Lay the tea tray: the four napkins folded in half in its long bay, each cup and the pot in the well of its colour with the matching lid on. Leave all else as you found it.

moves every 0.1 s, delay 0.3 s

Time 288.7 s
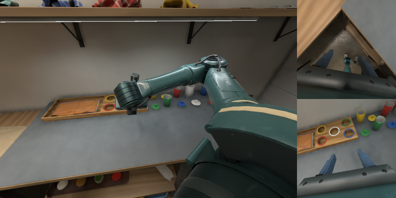C536 R487585353493573568599500510068e557540347 L394589263491599511575500566079e379550185 E458536

R543502516501499500503
R542503518501499500500
R540504519
R538505521501499500500
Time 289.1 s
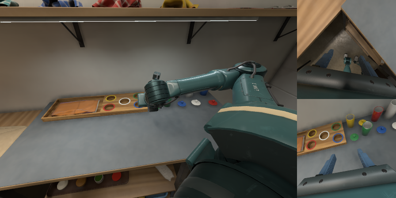C536 R509586360491572569599500512071e588543333 L394589263491599511575500566079e379550185 E458536

R537505524e531504461
R534507529500499500500e522504469
R527511532500499500500e514503480
R517516535
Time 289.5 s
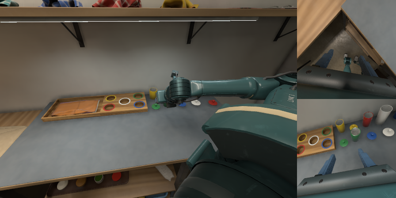C536 R524587368491571570599500513071e602544320 L394589263491599511575500566079e379550185 E458536

R507519536
R501520529
R498519521
R497515514501500500500
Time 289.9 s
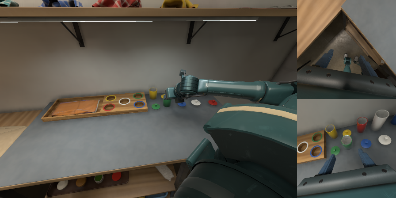C536 R534594385490571570599500514071e607545313 L394589263491599511575500566079e379550185 E458536

R497511509
R499506505
hold
hold
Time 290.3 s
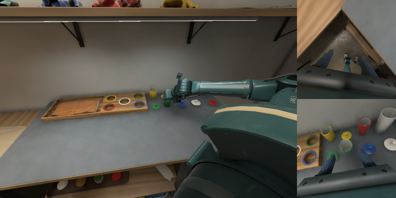C536 R533600391490571570599500514071e604544317 L394589263490599511575500566079e379550185 E458536

hold
hold
R499503503
R498506507
R497510512
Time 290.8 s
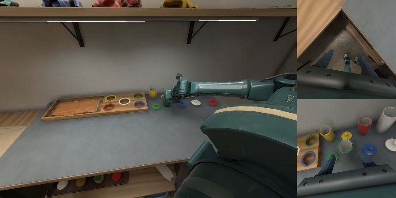C536 R533601392490571570599500514071e603544318 L394589263491599511575500566079e379550185 E458536

R497512515
R497513515
R498514514
R499512512
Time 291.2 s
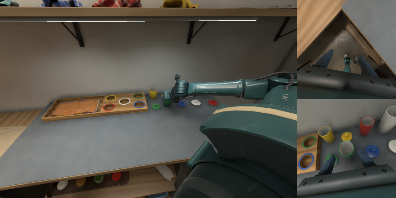C536 R532605397490571570599500514071e600545322 L394589263490599511575500566079e379550185 E458536

R499509509500499500500
R499507507
R499505504
R500502502
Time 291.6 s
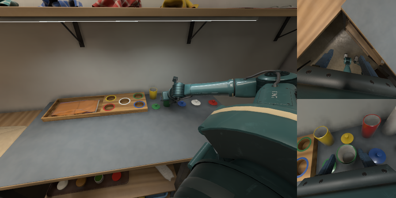C536 R531610402489571570599500515071e597545325 L394589263490599511575500566079e379550185 E458536

hold
R500500500
hold
R500500500500500500495
hold
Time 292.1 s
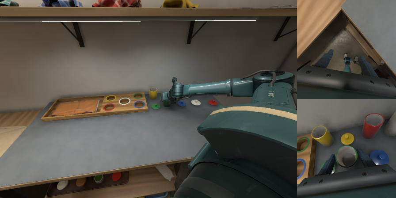C536 R531612404489571570599500515071e596545326 L394589263491599511575500566079e379550185 E458536

R500500500500500500495
R500500500500500500495
hold
R500500500500500500495
hold
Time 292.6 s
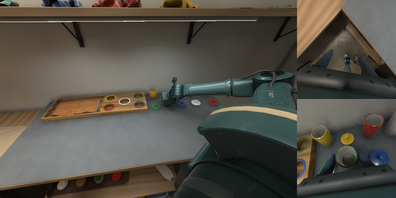C536 R531612404489571570599500515061e596545326 L394589263491599511575500566079e379550185 E458536

R500500500500500500495
hold
R500500500500500500495
hold
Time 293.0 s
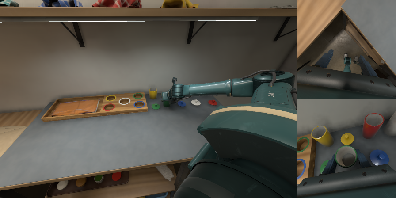C536 R531612404489571570599500515053e596545326 L394589263490599511575500566079e379550185 E458536

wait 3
R500493500
R499484500
R497475499
R493471498
R484475495500499500500
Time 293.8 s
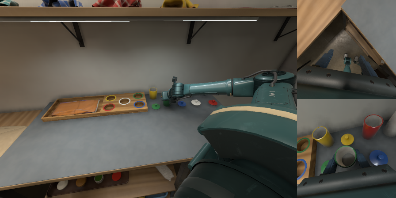C536 R531609404489571570599500515053e596545325 L394589263490599511575500566079e379550185 E458536

R475482493500497500500
R469489492500496500500
R466493493500497500500
R466497494500497500500
